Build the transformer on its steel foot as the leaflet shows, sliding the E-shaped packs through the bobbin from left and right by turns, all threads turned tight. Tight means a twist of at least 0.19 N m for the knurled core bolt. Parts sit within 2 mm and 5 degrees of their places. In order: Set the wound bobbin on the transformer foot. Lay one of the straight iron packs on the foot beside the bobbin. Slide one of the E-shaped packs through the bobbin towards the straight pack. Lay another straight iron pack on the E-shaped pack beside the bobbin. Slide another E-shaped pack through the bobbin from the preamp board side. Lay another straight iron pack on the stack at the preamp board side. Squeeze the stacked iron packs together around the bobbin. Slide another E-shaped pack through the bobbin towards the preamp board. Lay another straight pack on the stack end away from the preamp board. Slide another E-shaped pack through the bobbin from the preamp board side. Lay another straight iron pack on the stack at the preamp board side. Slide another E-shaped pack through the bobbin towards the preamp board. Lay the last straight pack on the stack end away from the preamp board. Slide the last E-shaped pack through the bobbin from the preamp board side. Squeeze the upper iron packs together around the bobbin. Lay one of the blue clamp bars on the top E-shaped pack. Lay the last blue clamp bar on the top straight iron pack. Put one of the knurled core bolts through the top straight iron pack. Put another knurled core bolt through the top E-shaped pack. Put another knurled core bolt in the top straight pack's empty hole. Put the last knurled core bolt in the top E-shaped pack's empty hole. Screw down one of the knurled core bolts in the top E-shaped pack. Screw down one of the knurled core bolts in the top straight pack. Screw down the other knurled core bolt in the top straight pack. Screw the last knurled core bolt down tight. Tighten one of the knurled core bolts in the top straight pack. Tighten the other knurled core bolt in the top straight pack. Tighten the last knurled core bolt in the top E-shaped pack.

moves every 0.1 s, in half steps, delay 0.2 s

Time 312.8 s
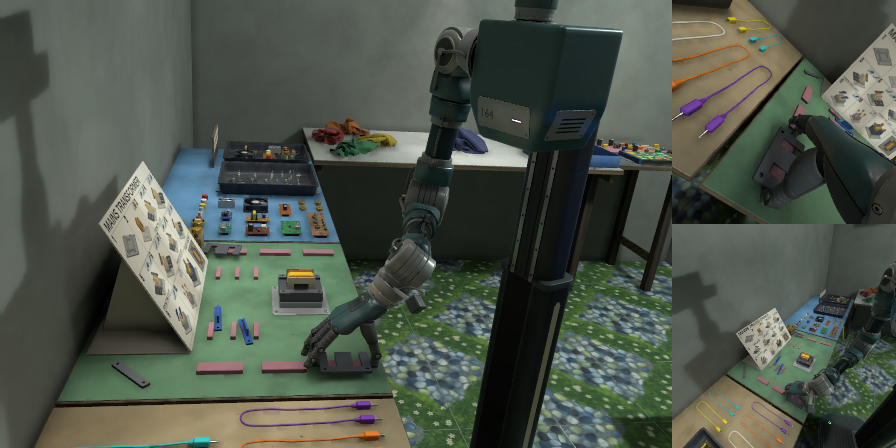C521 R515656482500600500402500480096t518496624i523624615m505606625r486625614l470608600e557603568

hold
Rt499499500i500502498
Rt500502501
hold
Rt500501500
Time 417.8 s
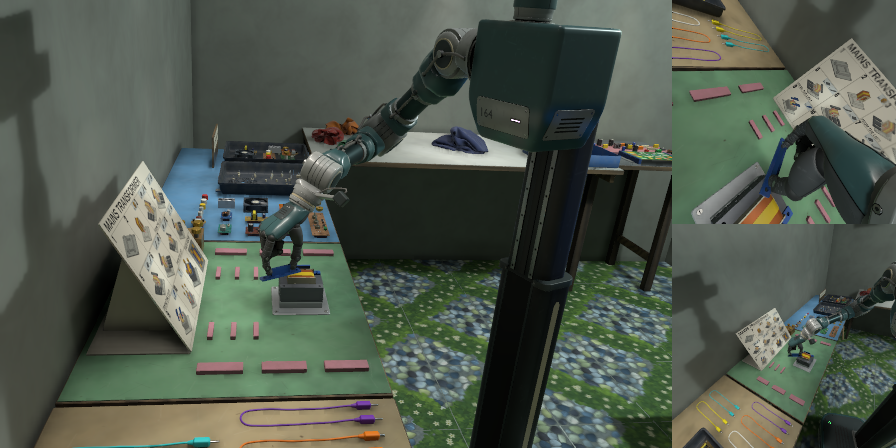C521 R479633532501600501416501446027t515516624i515573625m506544567r490541560l478540554e533574619

R541522519502546499500
R524532513502526499500
R509534507502510499500
R503524503
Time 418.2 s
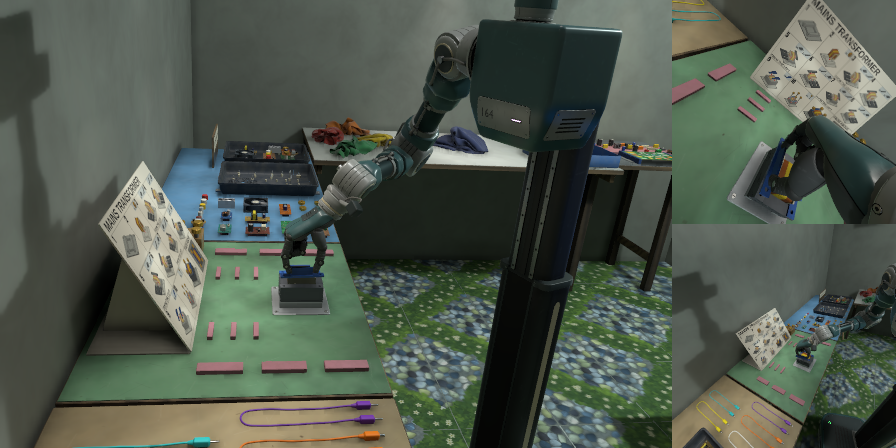C521 R489635536501600501401501484027t515516624i515573625m506544567r490541560l478540554e550585615

R503510501
hold
hold
hold
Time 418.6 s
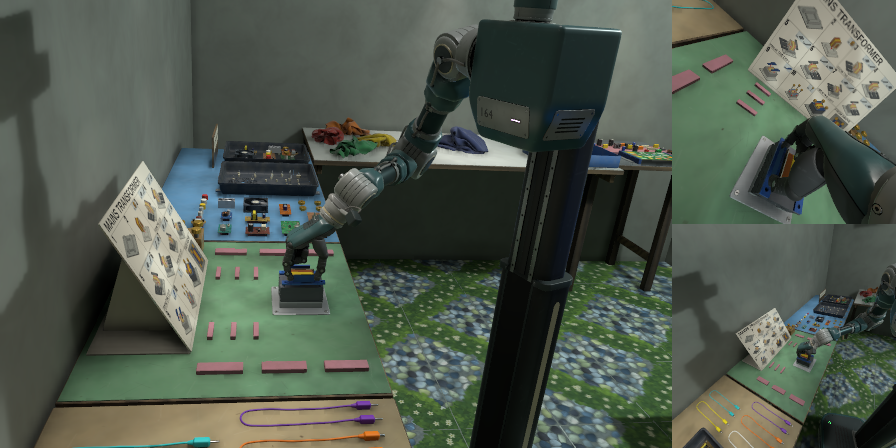C521 R490639537501600501401501486027t515516624i515573625m506544567r490541560l478540554e553586614

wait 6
R501500497
hold
hold
R502500499
hold
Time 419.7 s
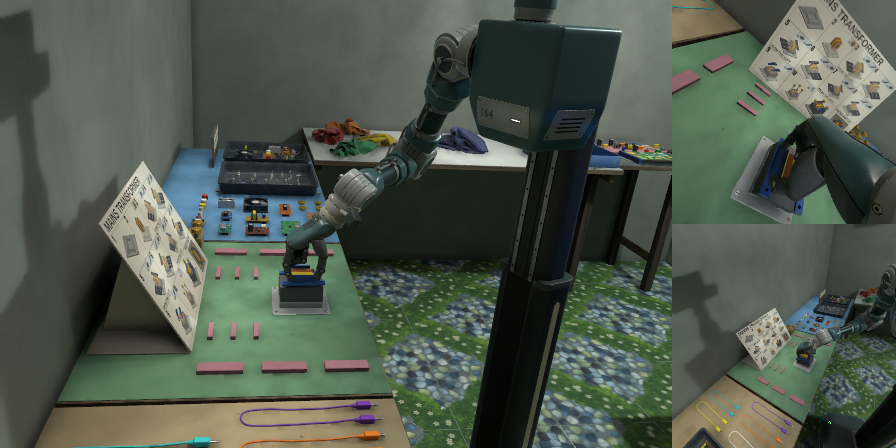C521 R490640537501600501401501486027t515516624i515573625m506544567r490541560l478540554e553586613

hold
R501502502
R498506507498500501500
R498508507
R499506504
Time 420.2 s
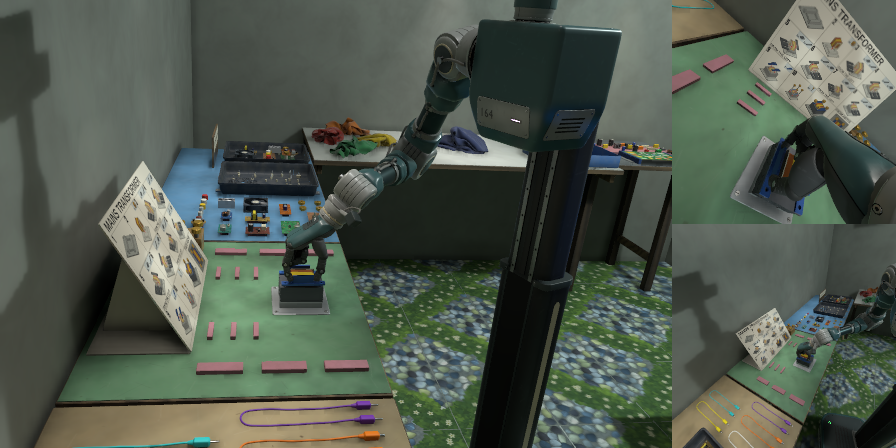C521 R489640537501600501401501486027t515516624i515573625m506544567r490541560l478540554e553586613

hold
hold
hold
Rt500504500i500496500
